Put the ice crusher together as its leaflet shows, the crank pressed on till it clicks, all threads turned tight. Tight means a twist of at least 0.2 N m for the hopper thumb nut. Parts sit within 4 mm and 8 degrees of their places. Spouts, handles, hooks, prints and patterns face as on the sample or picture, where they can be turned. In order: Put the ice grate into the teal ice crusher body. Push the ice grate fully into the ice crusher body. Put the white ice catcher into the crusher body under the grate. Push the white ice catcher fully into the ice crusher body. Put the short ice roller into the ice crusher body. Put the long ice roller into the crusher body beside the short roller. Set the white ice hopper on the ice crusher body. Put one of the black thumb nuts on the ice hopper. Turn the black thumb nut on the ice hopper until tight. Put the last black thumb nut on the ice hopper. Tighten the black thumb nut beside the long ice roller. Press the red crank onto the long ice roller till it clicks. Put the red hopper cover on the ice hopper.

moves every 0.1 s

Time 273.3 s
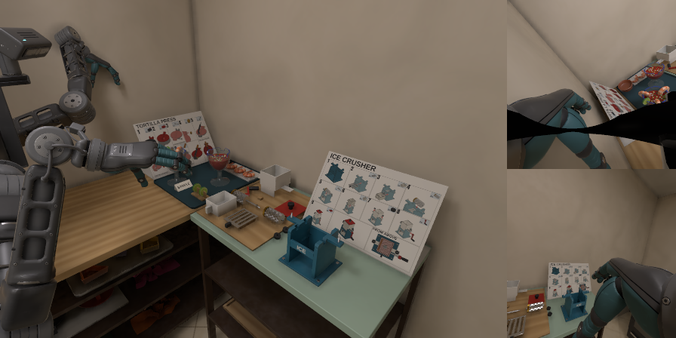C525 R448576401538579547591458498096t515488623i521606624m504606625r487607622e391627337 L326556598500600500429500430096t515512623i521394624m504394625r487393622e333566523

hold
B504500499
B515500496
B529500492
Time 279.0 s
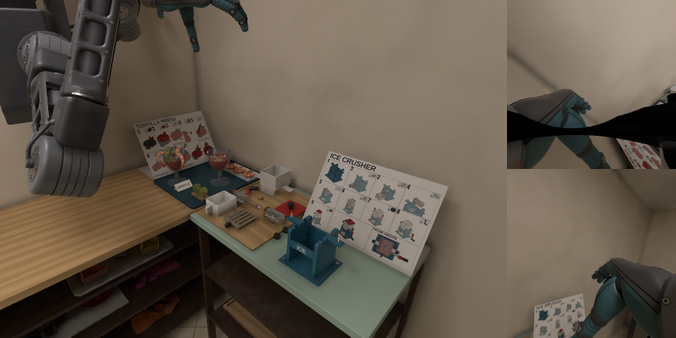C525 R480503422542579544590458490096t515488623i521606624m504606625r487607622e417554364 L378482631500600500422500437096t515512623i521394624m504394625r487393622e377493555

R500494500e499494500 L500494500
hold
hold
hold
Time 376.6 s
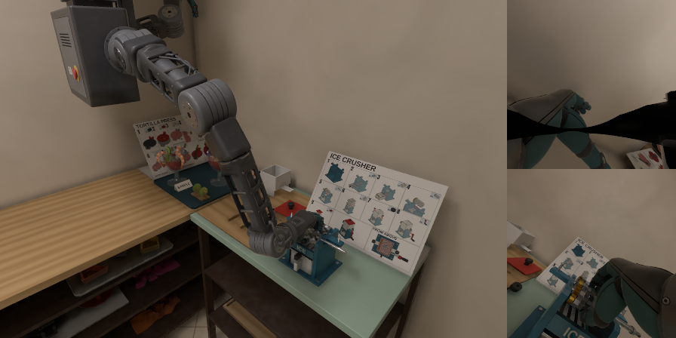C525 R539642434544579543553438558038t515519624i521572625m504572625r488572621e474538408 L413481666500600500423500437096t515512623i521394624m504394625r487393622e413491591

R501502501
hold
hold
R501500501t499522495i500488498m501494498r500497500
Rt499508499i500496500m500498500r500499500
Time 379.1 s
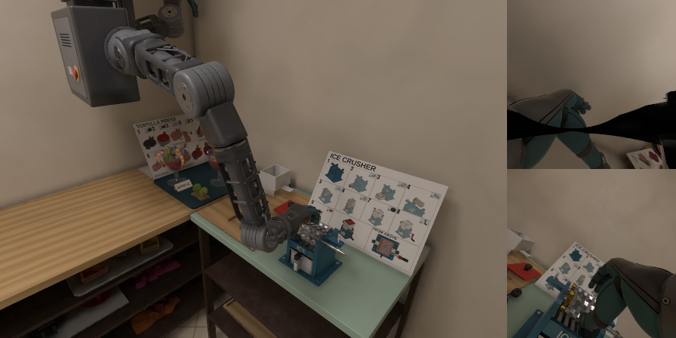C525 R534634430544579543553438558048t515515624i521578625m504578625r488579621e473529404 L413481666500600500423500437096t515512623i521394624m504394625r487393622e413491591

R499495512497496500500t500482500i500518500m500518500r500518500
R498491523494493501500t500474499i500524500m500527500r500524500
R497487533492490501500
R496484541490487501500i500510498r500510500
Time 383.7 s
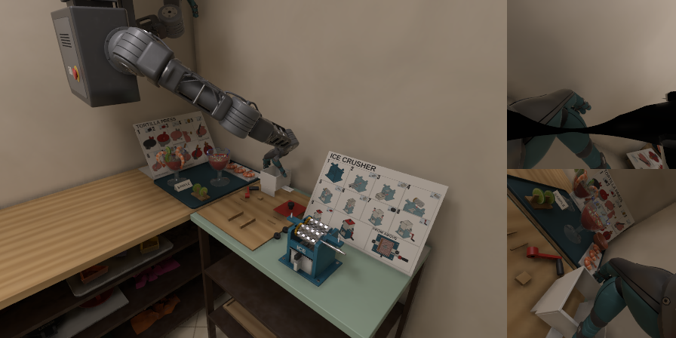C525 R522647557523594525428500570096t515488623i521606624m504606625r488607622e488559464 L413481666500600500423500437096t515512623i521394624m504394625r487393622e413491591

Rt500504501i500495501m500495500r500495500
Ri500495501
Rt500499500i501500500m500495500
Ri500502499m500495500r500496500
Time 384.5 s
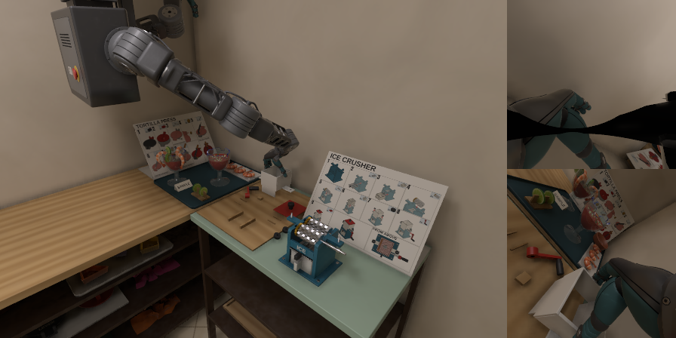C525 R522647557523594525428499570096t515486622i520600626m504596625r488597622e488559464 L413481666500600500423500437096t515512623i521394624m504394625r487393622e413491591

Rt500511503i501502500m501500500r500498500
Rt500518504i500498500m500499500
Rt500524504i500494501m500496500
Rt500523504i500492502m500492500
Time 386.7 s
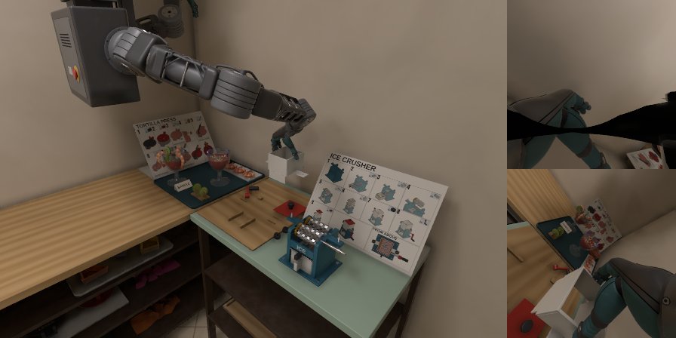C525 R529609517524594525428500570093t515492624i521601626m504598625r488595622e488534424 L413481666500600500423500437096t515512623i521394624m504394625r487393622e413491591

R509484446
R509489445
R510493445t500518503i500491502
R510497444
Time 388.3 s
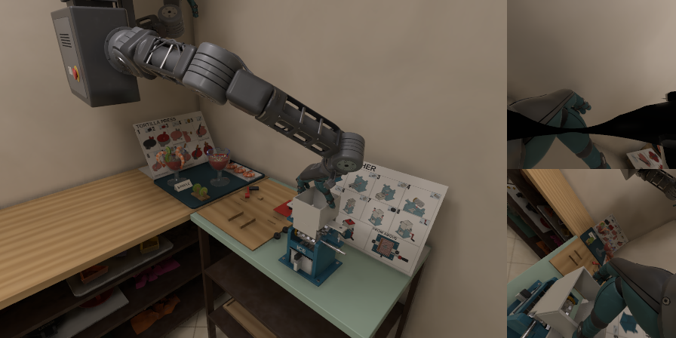C525 R544614438523594525428499570093t515491624i521600626m504598625r488595622e477521407 L413481666500600500423500437096t515512623i521394624m504394625r487393622e413491591

hold
hold
R500499500
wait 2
R499501499
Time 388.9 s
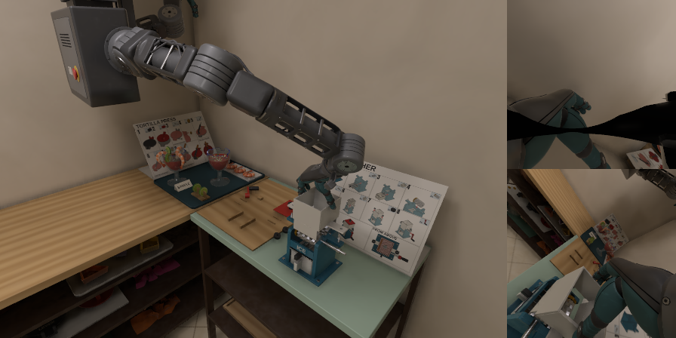C525 R544614438523594525429499570093t515491624i521600626m504598625r488595622e478522407 L413481666500600500423500437096t515512623i521394624m504394625r487393622e413491591

R499502499499500501500
R499504499
R500504500
R499505500
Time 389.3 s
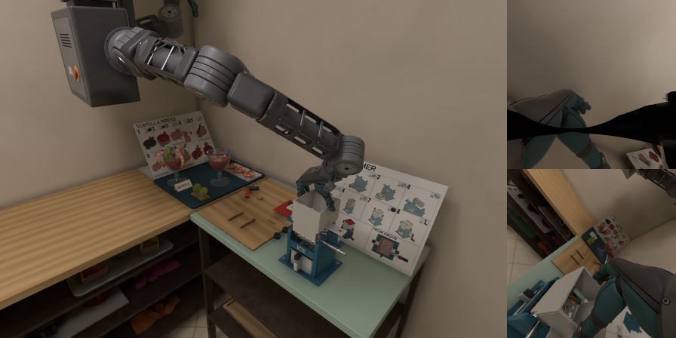C525 R544616438522595524428499570093t515491624i521600626m504598625r488595622e478523408 L413481666500600500423500437096t515512623i521394624m504394625r487393622e413491591

R499505500
R500506500
R501506500
R501505500
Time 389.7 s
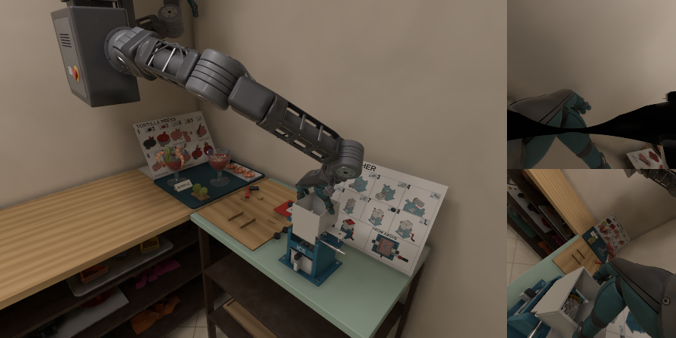C525 R544618438522595524429499570093t515491624i521600626m504598625r488595622e479524408 L413481666500600500423500437096t515512623i521394624m504394625r487393622e413491591

R500505500
R500505500
R500505500
R500505499
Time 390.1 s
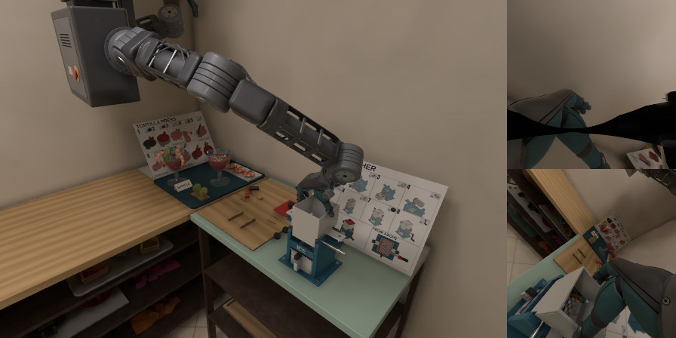C525 R544621438522595524428499570093t515491624i521600626m504598625r488595622e479526409 L413481666500600500423500437096t515512623i521394624m504394625r487393622e413491591

R500505499
R500505500
R500506500
R500505500
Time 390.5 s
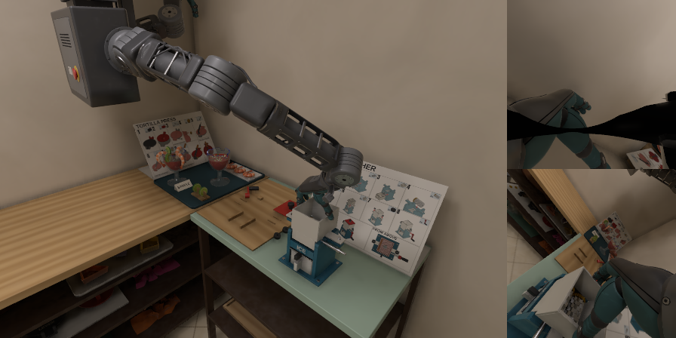C525 R544623438522595524428499570093t515491624i521600626m504598625r488595622e479528410 L413481666500600500423500437096t515512623i521394624m504394625r487393622e413491591

R500504500
R500503500
R500503500
hold
Rt500517503i499491502m501489501
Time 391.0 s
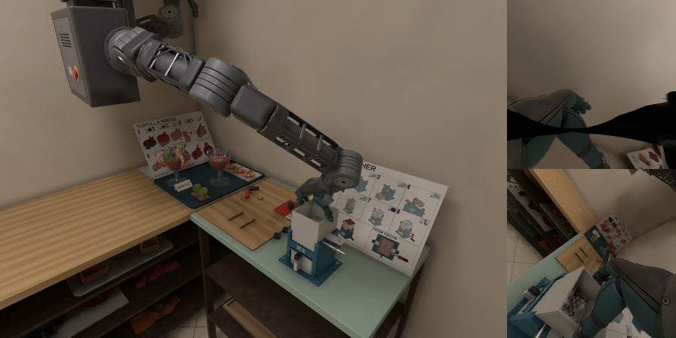C525 R544624438522595524428499570093t515491624i521600626m504598626r488595622e480529411 L413481666500600500423500437096t515512623i521394624m504394625r487393622e413491591

R500501500
hold
hold
R500500500
hold
R500500500
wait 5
Rt500512502i500493501m500493500
Rt500503501i500498501m500498500
Rt500499500i500502500m500501500r500501500
Rt500497499i500504499m500504500r500504500
Rt500497499m500505500r500506500
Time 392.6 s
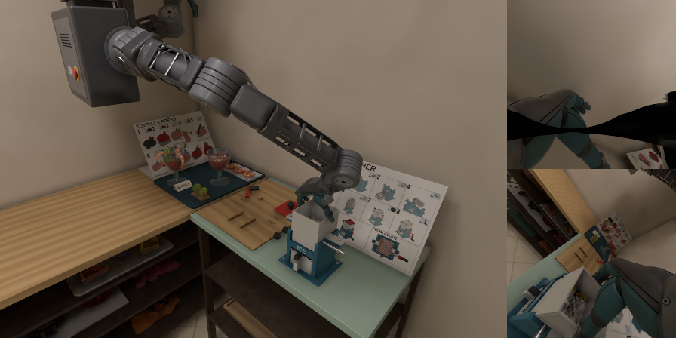C525 R543624438522595524428499570096t515488623i521602625m504600626r488598622e480529411 L413481666500600500423500437096t515512623i521394624m504394625r487393622e413491591

hold
Rr500502500
Ri500502499
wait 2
R500499499i500503499
R499495498
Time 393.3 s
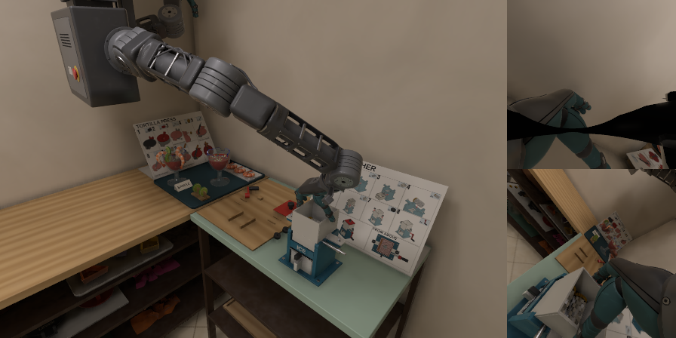C525 R543624438522595524428499570096t515486622i521602625m504603626r488601622e480529411 L413481666500600500423500437096t515512623i521394624m504394625r487393622e413491591

R497488496i500504499
R495476494i500503499m500502500r500505500
R494468494500501500500t500501501r500506500
R495471499499506500500m500502500
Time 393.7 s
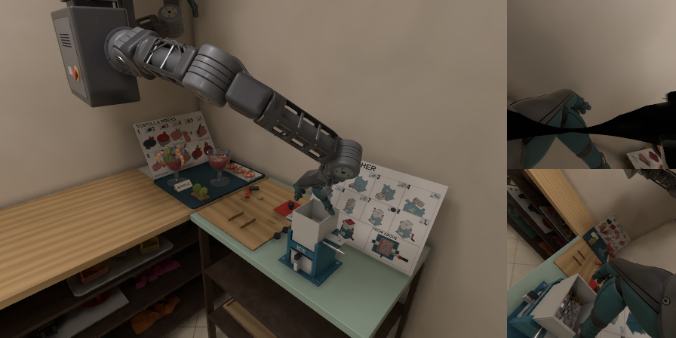C525 R542615435522595523429499570096t515486622i521605624m504605626r488605622e477521406 L413481666500600500423500437096t515512623i521394624m504394625r487393622e413491591

R495480506499511500500t500502501
R495490511499515499500m500501500
R496497511499518499500
R496500511499518499500i501501500
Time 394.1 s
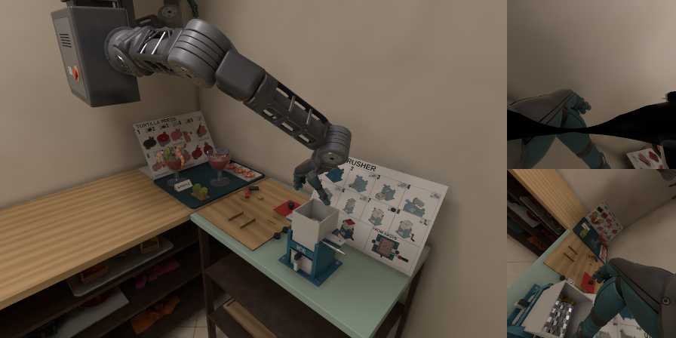C525 R540610439527595516445502583096t515488623i521605624m504606626r488607622e472511402 L413481666500600500423500437096t515512623i521394624m504394625r487393622e413491591

R496501511500518499500
R496500511500518498500
R496501511499518498500
R496501511499518499500i500501500
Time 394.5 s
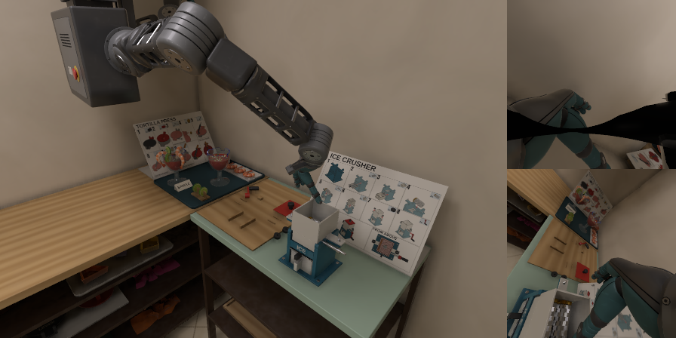C525 R539610443533594507468504595096t515488623i521605625m504606626r488607622e469504400 L413481666500600500423500437096t515512623i521394624m504394625r487393622e413491591

R496501512499518499500
R496501512499518499500
R497500512499518498500
R497500512499518498500
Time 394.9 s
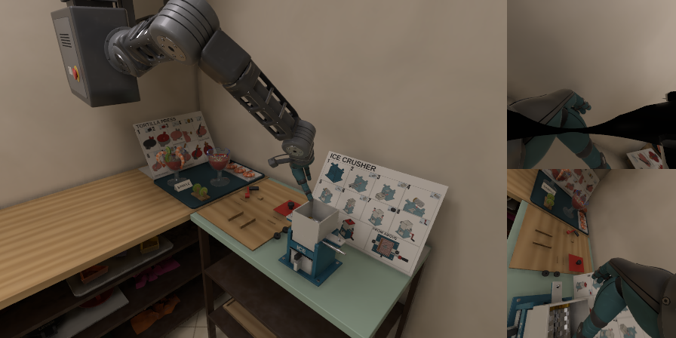C525 R537611447535594496495506600096t515488623i521606624m504606626r488607622e467500399 L413481666500600500423500437096t515512623i521394624m504394625r487393622e413491591

R497500511499518498500
R497501511499517499500
R498501511499517499500
R498501512499518499500
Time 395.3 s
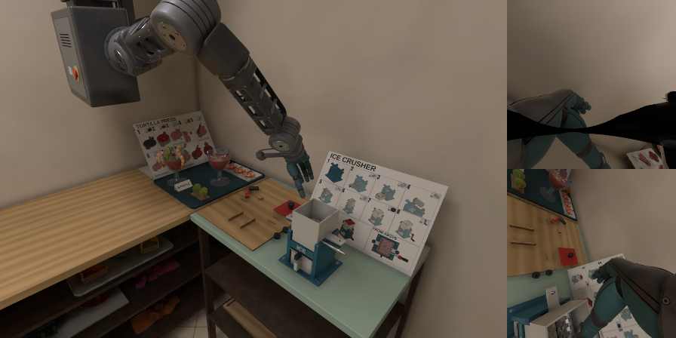C525 R536611451534593486521508598096t515488623i521606624m504606626r488607622e468495401 L413481666500600500423500437096t515512623i521394624m504394625r487393622e413491591

R497500512499518498500
R497500512498518498500
R497501512499518498500e517488521
R498501512499518499500e516491520
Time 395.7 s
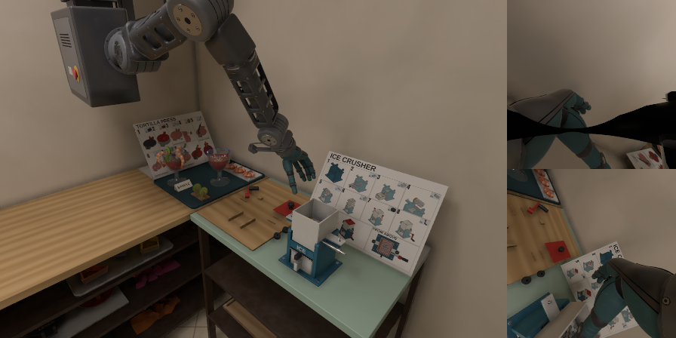C525 R535611456531592475546509588096t515488623i521606624m504606626r488607622e474489409 L413481666500600500423500437096t515512623i521394624m504394625r487393622e413491591

R498501512499518499500e514496517
R498500511498518499500
R497501511499518498500
R497501511499517498500
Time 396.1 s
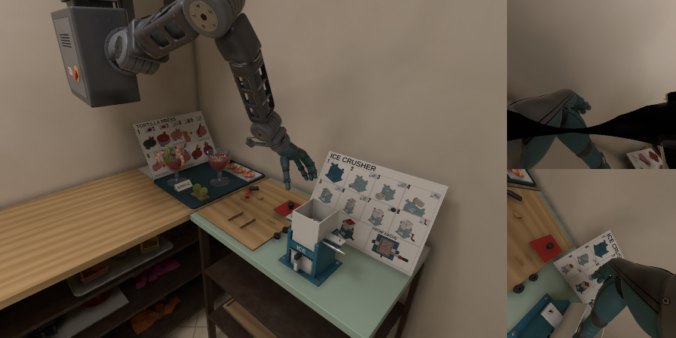C525 R534611459525591467566509575096t515488623i521606624m504606626r488607622e480489415 L413481666500600500423500437096t515512623i521394624m504394625r487393622e413491591

R498501511499517499500
R498501512499518499500
R498501511499518499500e506522499
R497501510498516499500e505524498
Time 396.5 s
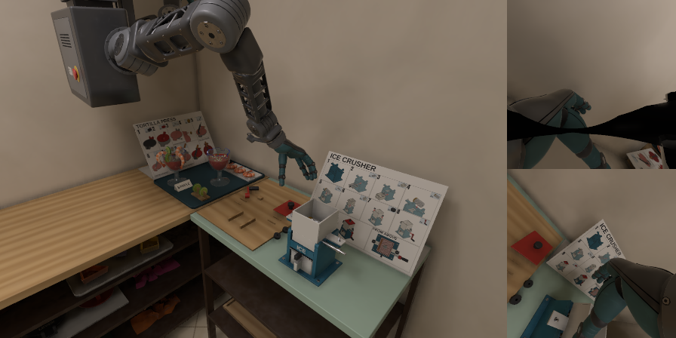C525 R532612464516590459585509552096t515488623i521606624m504606626r488607622e482496415 L413481666500600500423500437096t515512623i521394624m504394625r487393622e413491591

R499500509498514498500
R499501506499510499500
R500500503500506499500
hold
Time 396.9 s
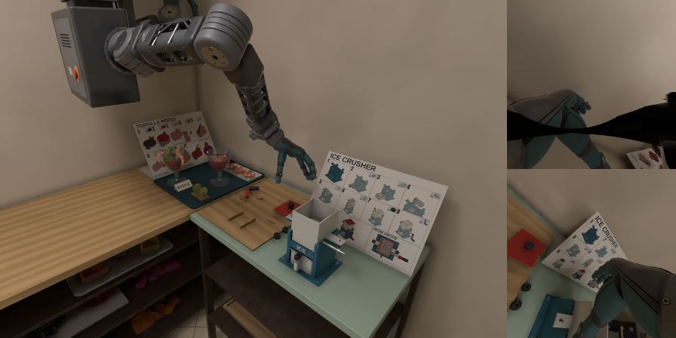C525 R532612466511589455592508538096t515488623i521606624m504606626r488607622e483504414 L413481666500600500423500437096t515512623i521394624m504394625r487393622e413491591

R500500501500501500500
hold
hold
hold
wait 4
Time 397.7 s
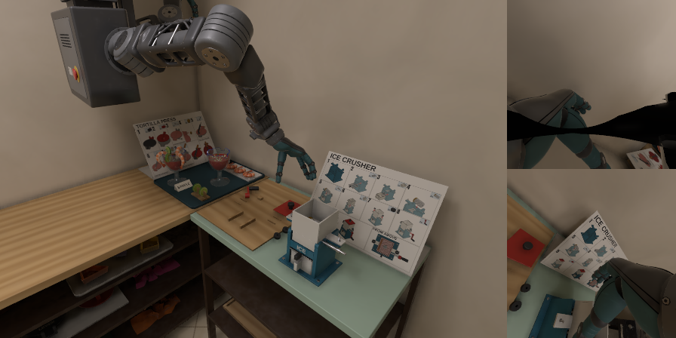C525 R532612466510589455592508537096t515488623i521606624m504606626r488607622e483505414 L413481666500600500423500437096t515512623i521394624m504394625r487393622e413491591

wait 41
Ri499500500m500499500
Ri498500500m500483499r500492501
Ri496500500m500455485r500462496
Ri495500500m502443461r502437470
Rm502459453r502446450
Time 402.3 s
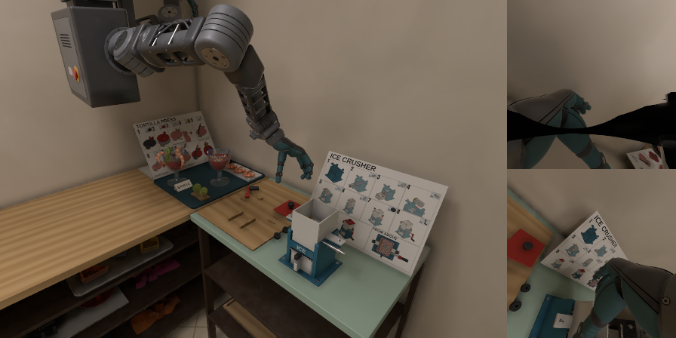C525 R532612466510589455592508537081t515488623i518606624m504561610r487567616e483505414 L413481666500600500423500437096t515512623i521394624m504394625r487393622e413491591

Rm502483464r503473454
Ri499500500r501495475
Rr500500490
Rr500500495
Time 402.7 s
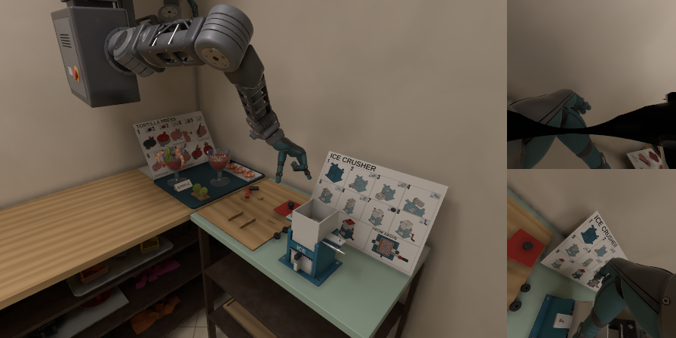C525 R532612466510589455592508537072t515488623i515606624m506544575r490540569e483505414 L413481666500600500423500437096t515512623i521394624m504394625r487393622e413491591

hold
R500500501
R500500502501500500500r500500499e497506495
R500500502502499501500e494509491
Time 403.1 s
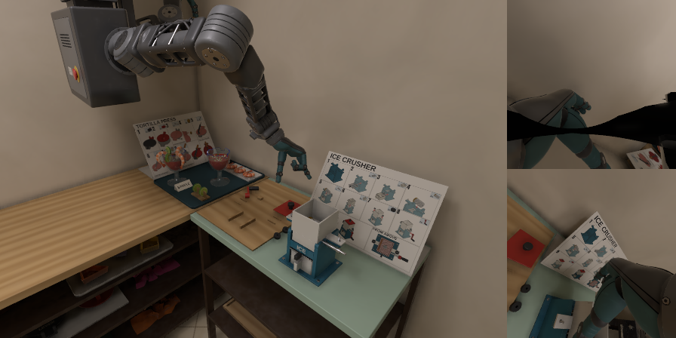C525 R532611467510589455592508538072t515488623i515606624m506544574r490540566e483506413 L413481666500600500423500437096t515512623i521394624m504394625r487393622e413491591

R500501503e493513489
R500501504502500501500e492518489
R499502504503500502500e490521487
R500500505504499502500e487523486
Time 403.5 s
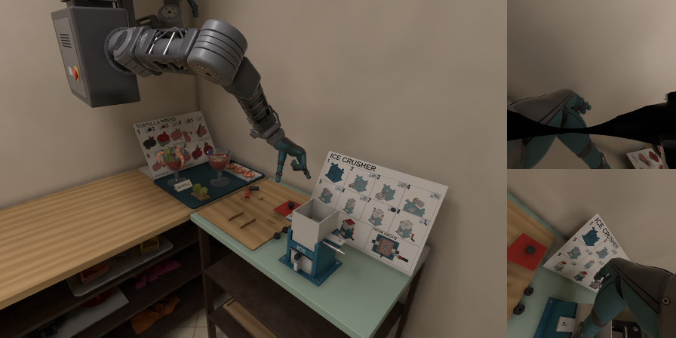C525 R531612468509591459592509538072t515488623i515606624m506544574r490540566e480512409 L413481666500600500423500437096t515512623i521394624m504394625r487393622e413491591

R501500505504499501500e485527486
R501500505504499501500e483531486
R502500504504500502500e481534487
R502500503505500502500e478537488
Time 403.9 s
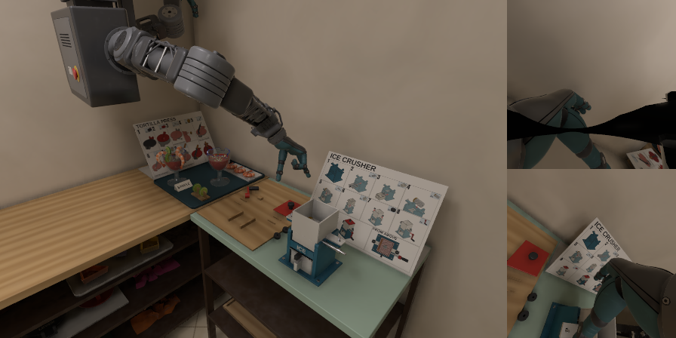C525 R532612471507593464591509540072t515488623i515606624m506544574r490540566e473525403 L413481666500600500423500437096t515512623i521394624m504394625r487393622e413491591

R501500503505499502500e475540490
R501501501505499502500e473542493
R501501501506500502500e472543497
R500502499506500502500e471543500
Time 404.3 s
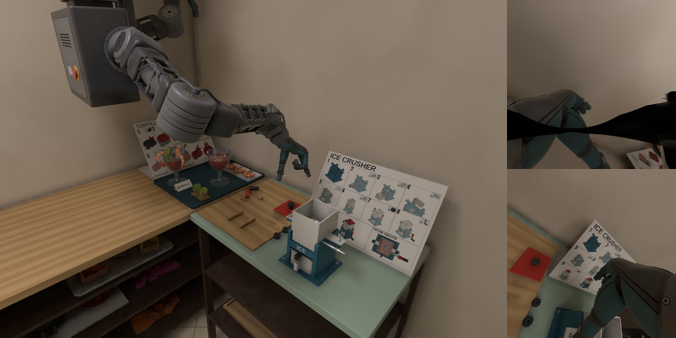C525 R532612472505595470591508541072t515488623i515606624m506544574r490540566e462542400 L413481666500600500423500437096t515512623i521394624m504394625r487393622e413491591

R499503498506499502500e469543504
R499505497506499502500e469542508
R497506496505500502500e469541512
R496508496505500502500e469539515
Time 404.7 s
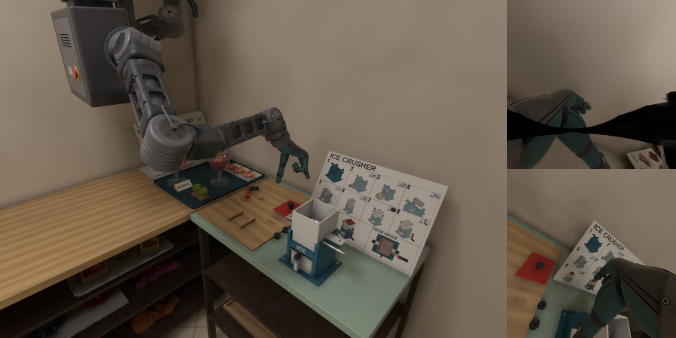C525 R532614471501598479590508542072t515488623i515606624m506544574r490540566e449559403 L413481666500600500423500437096t515512623i521394624m504394625r487393622e413491591

R495509496505500502500e469537518
R494510495505500502500e470534520
R492511496505499502500e471530521
R491512497505499502500e473527522
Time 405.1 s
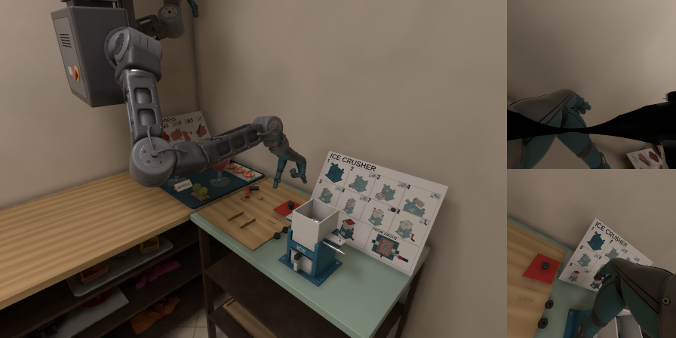C525 R529619470498599487590508544072t515488623i515606624m506544574r490540566e436574411 L413481666500600500423500437096t515512623i521394624m504394625r487393622e413491591

R491512498504499502500e475524523
R491511498504500502500e478521523
R491511499503500502500e480517521
R491511500503499502500e483514520
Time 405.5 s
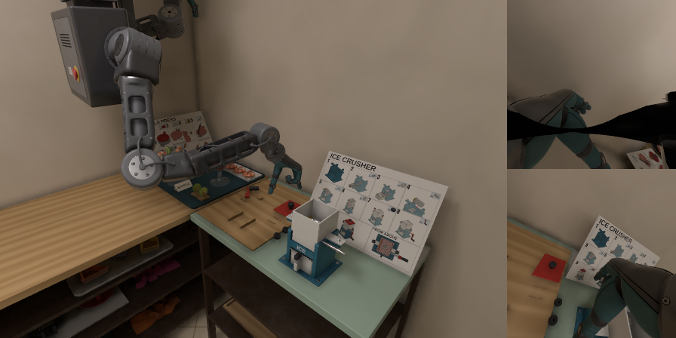C525 R525623469495600493589508545072t515488623i515606624m506544574r490540566e427582420 L413481666500600500423500437096t515512623i521394624m504394625r487393622e413491591

R492509500503499501500e485511517
R493507500502500501500e488509514
R494506500501500501500e491506511
R497504501501500501500e495504507
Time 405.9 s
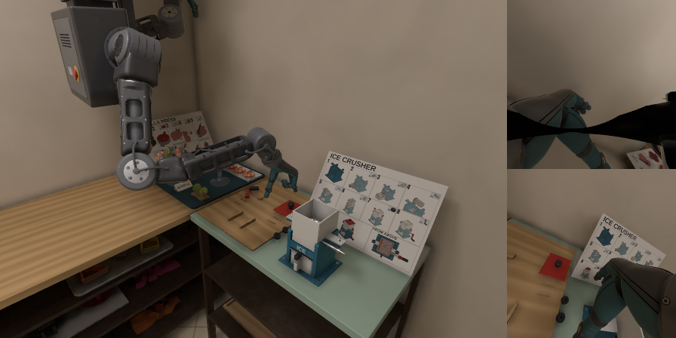C525 R521627470493600496589508546072t515488623i515606624m506544574r490540566e422586426 L413481666500600500423500437096t515512623i521394624m504394625r487393622e413491591

R498502500e497502504
hold
R500500500
hold
hold
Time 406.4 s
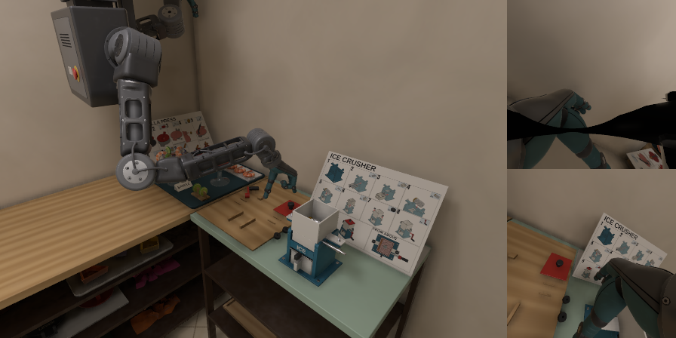C525 R521627470493600497589508546072t515488623i515606624m506544574r490540566e421587427 L413481666500600500423500437096t515512623i521394624m504394625r487393622e413491591

R500501500 L500501500
R500506500e500506500 L500506500e500506500
R500514500e500515500 L500514500e500514500
R499522500e500521500 L500522500e500522500
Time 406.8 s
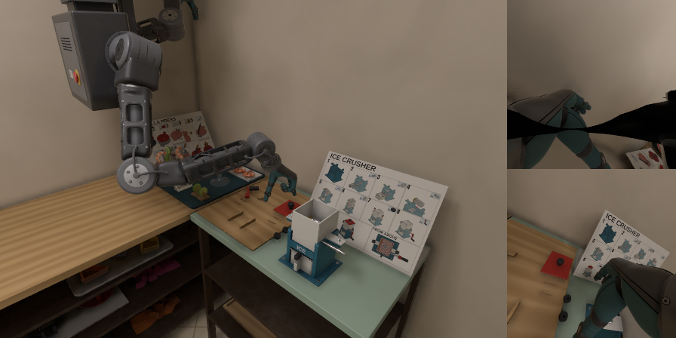C525 R521631470493600497589508546072t515488623i515606624m506544574r490540566e421590427 L413485666500600500423500437096t515512623i521394624m504394625r487393622e413494591

R500527500e499522500 L500527500e501525499
R500526500e499522500 L500526500e501525499
R500523500e499522500 L500524500e500523500
R500521500e500522500 L500521500e500521500
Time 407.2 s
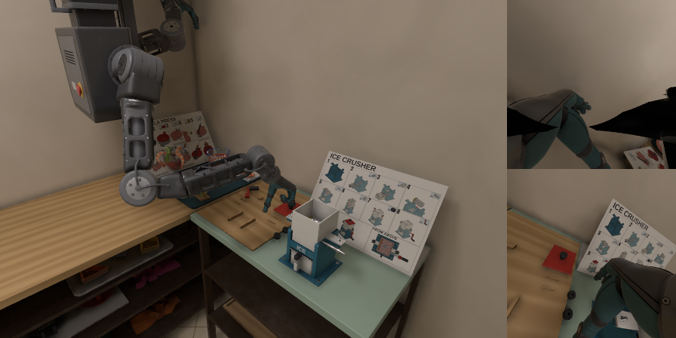C525 R521642470493600497589508546072t515488623i515606624m506544574r490540566e421599427 L413496666500600500423500437096t515512623i521394624m504394625r487393622e413504590

R500522500e500522500 L500522500e500522500
R500521500e500522500 L500521500e500521500
R500516500e501521500 L500517500e498518501
R500509500e501515499 L500508500e498511502
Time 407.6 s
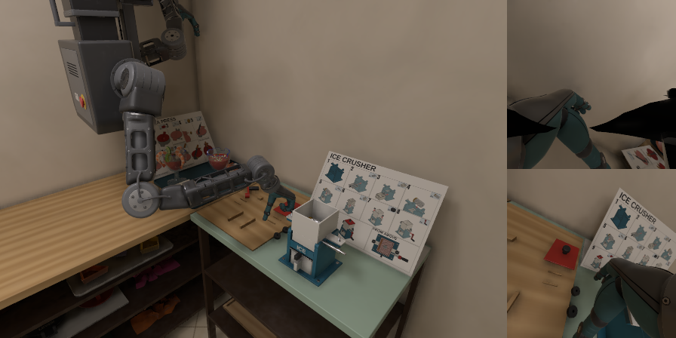C525 R521650470493600497589508546072t515488623i515606624m506544574r490540566e421608427 L413504666500600500423500437096t515512623i521394624m504394625r487393622e413513590

L500502500
hold
R500500500
hold
Rt500502501i500498501
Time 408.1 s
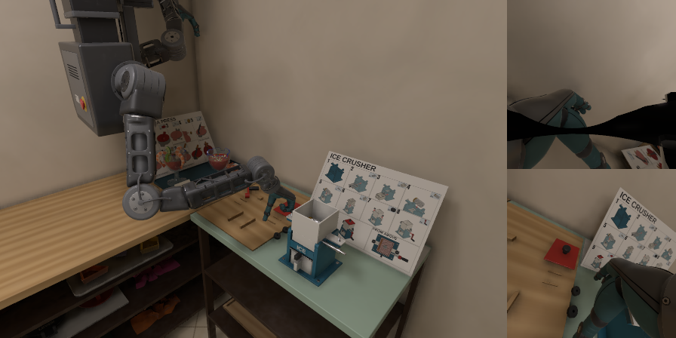C525 R521650470493600497589508546072t515488623i515606624m506544574r490540566e421609427 L413504666500600500423500437096t515512623i521394624m504394625r487393622e413514591

R500503500t501511502i500489502
R500507500t501512501
R500514501t500513501i500486501
R500520502501499500500i500489500
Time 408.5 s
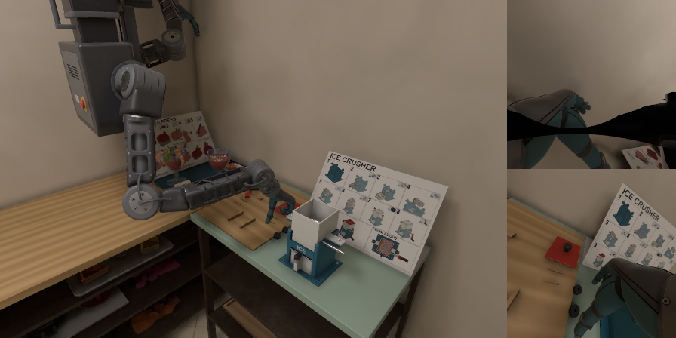C525 R521654470493600497588508546050t515502627i515591626m506544574r490540566e421610428 L413504666500600500423500437096t515512623i521394624m504394625r487393622e413514591

R500520501i500490500
R501515500t500502498i500490499
R501508500t500507499i500490499
Rt500510500i500490500
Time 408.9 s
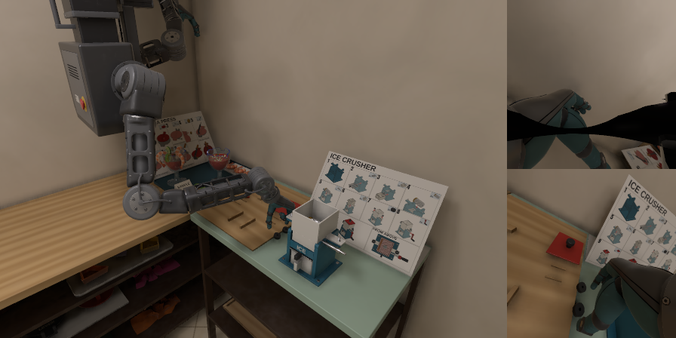C525 R521659470493600498588508547038t515508624i515578625m506544574r490540566e420610428 L413504666500600500423500437096t515512623i521394624m504394625r487393622e413514591

Rt500511500i500495500
Rt500511500i500497500
Rt500502500i500496500
Ri500499500
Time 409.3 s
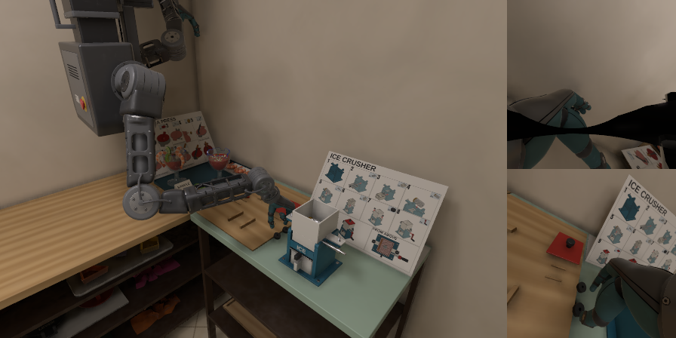C525 R521659470493600498588508547026t515517625i515573625m506544574r490540566e420610428 L413504666500600500423500437096t515512623i521394624m504394625r487393622e413514591

Rt500501500i500498500
Rt500510499i500492499m500500498r500500498
Rt500501500i499500500m500499500r500501500
Rt500501500r500500501
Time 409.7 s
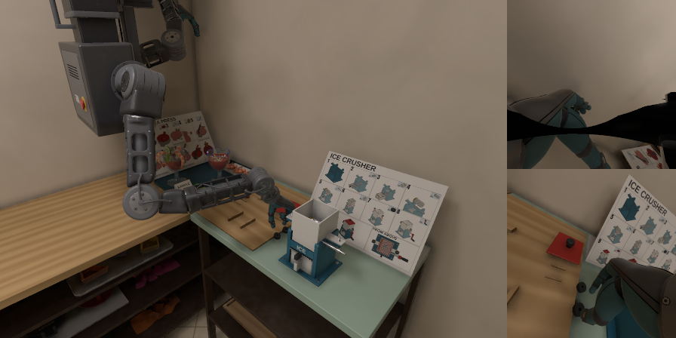C525 R521659470493600498588508547021t515521624i515570625m506543574r490540565e420610428 L413504666500600500423500437096t515512623i521394624m504394625r487393622e413514591

Ri500505500m500500501r500500501
hold
Ri500501500
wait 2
R499501500500498500500
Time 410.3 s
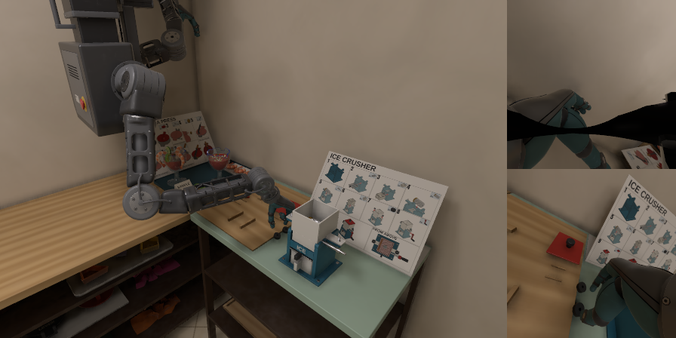C525 R521659470493600498588508547024t515520625i515573625m506544574r490540566e420610428 L413504666500600500423500437096t515512623i521394624m504394625r487393622e413514591

R499502499501496499500
R498504498502492499500
R498505497503489498500
R498506497503487498500
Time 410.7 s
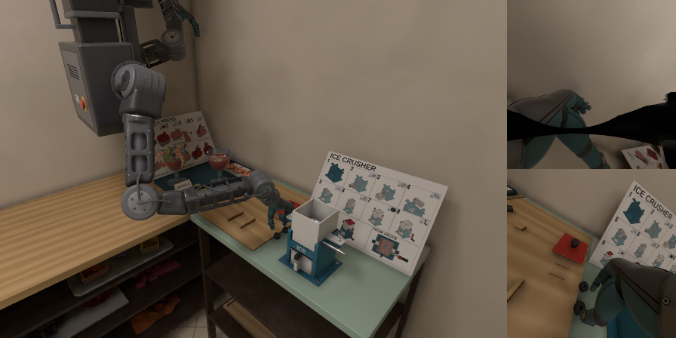C525 R520660470494600499584506554024t515520625i515573625m506544574r490540566e420608425 L413504666500600500423500437096t515512623i521394624m504394625r487393622e413514591

R497509497503488498500
R498515499502492499500
R498520500
R499519501500499500500
